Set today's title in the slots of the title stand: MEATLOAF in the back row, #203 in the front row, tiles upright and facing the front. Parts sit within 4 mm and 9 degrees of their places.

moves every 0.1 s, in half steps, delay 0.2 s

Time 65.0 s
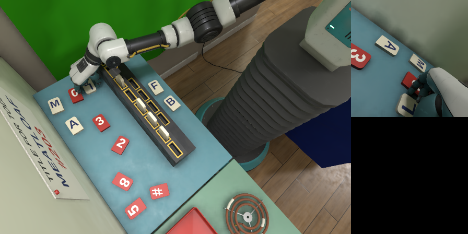C567 R437679350499600503416501445028t515517625i515577626m506544574r490541566l478539560e534620382

hold
Rt500506500i501494500
Ri500494500
Rt500506500i500494500
Rt500503499i500498499
Rt500507498i501493498m500500499r500500499l501500499
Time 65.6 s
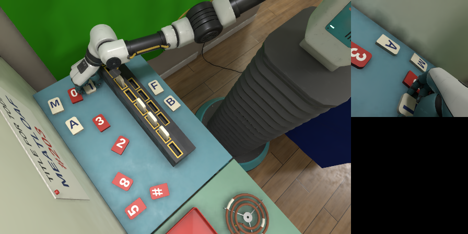C567 R437680350499600503417501445024t515520625i515574626m506544574r490541566l478539560e534620382

Rt500511498i501489498m500500497r500500497l501500497
R502484498498500502500t500512498i501488498
R502464498t501512498m500500497r500500497l501500497
R501442484487496509500m500500497r500500497l501501497
R499428458470488522500m500500497
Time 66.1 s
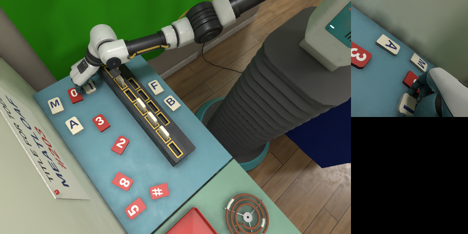C567 R437679349498600503417500445021t515522625i515572625m506544572r490541564l479539557e534621382

R505422432453482535500m500500497r500500497l500500498
R518418417443482540500m500500497l500500498
R535420414437482537500m500500497r500501497
R550420418433484533500
R562418428430488529500m500500497r500501498l500501499
